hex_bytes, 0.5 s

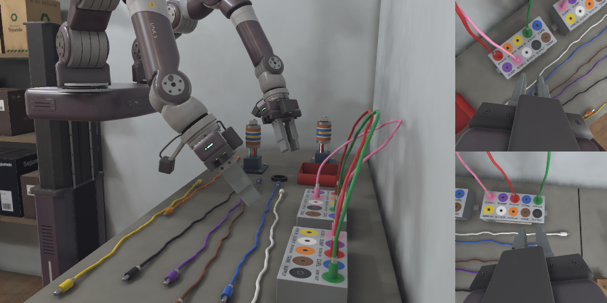R 41 211 664, 62 76 -16, -6 -16 -99, 22. L 163 198 1051, 22 89 -40, -89 2 -45, 22. Base. Camera 1257, 0 20 98, 100 0 0

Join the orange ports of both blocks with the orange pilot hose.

5F14E465481F5D8562B652A69965FE77954595AB68800800800
